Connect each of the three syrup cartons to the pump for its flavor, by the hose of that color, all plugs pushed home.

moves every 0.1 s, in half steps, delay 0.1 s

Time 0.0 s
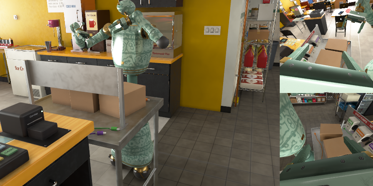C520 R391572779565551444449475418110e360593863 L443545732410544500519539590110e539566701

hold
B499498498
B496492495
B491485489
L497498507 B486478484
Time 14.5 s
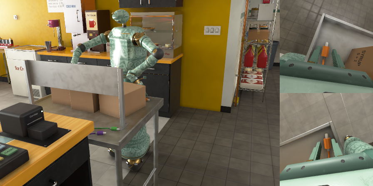C520 R327687826477596515554500584034e348599881 L509686738554583483470500405038e533593736

R500524500 L499526502
R502518501 L500520500
R500510500 L500514500
R500504500
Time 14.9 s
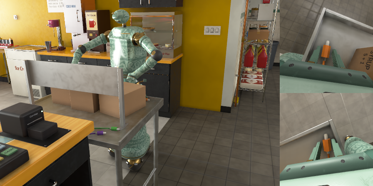C520 R327692826477596516555500584034e350602879 L509691738554583484471500404038e531596736

hold
hold
R500498500500500500466 L502498501500500500462
hold
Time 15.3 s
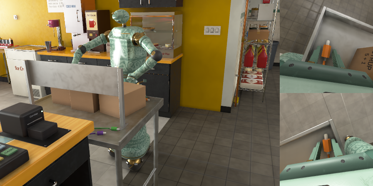C520 R327693826477596515555500584034e350603879 L509691738554583484471500404036e531596736

L500500500
hold
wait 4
R502478501 L499478502
R503454505e485468516 L497454503
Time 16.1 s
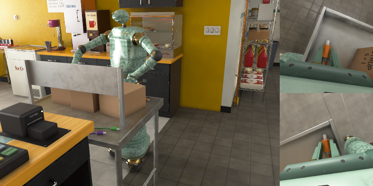C520 R327692826477596516555500584023e350603879 L509691738554583484471500404023e531596736

R513432518499494502500 L503430503
R528428535499488502500 L514416501
R546444542499478504500 L527408496500502500500
R558464539499468507500 L534404486500504500500
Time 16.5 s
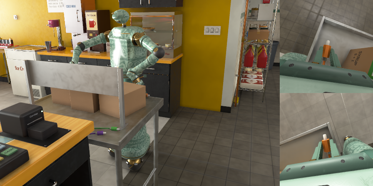C520 R330681829475596513551501586023e346595886 L510679739553583484471500404023e537589737

R561482523500464510500 L527406473501510498500
R557490505498464509500 L513406462501516498500
R553496491498464509500 L489414453498524499500
R550498486498464509500 L470426445498532499500
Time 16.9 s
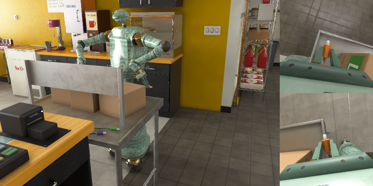C520 R342675833467594505529505596023e345593894 L514659734552583481464500407023e549578742

R549498480498462509500 L454438445498536499500
R547498476498462509500 L447448447500536500500
R548498475497464510500 L441458452500536500500
R548498475495464509500 L437464454500536500500
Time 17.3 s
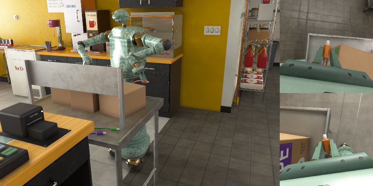C520 R352675829461592494502507600023e345595892 L506646723546583469443500418023e549576742

R547498474497464507500 L431468458500536500500
R547500474498464509500 L429470458499536502500
R548500472498464509500 L426474461499536502500
R548498472498462509500e504506473 L424476464499536502500
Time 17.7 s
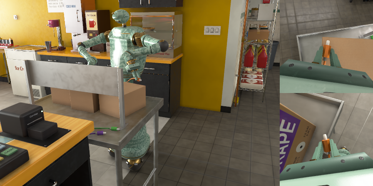C520 R362675823459589482476509597023e346598888 L492639714537583458424501435023e542578738

R548498472497462507500e504504473 L421478467499536502500e457504480
R548498472495464509500 L420480469499536502500
R548498472495464509500 L417482472500536500500
R550500473497462510500 L416486476500536500500
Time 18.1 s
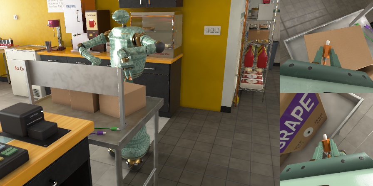C520 R372674817460586469451508587023e347599883 L476634707525583450410501456023e534579733

R550500473498462509500 L417488479499536502500
R550500473498464509500 L415488481499536502500
R551500475497464507500 L414490485499536502500
R551500475497464507500 L412492488502536501500
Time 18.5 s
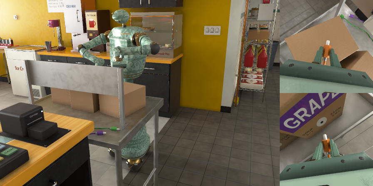C520 R382674811464583457429506570023e349601877 L458632702512583446402501480023e524581730

R551500475498462509500 L414494492502536501500
R553500473498464509500 L413494494499536502500
R556502476505470504500 L413496497499536502500
R556504478514476496500e517486447 L410496500500536503500
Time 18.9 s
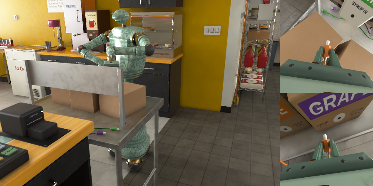C520 R392675806471580447413502549023e352602870 L440631700498583445400501506023e513584728

R556506481523486490500 L405498500500534503500
R558508482530494485500 L399498501499532502500
R566510479534498484500 L396498501500528500500
R575510473534498484500 L398496500502520501500e417500505
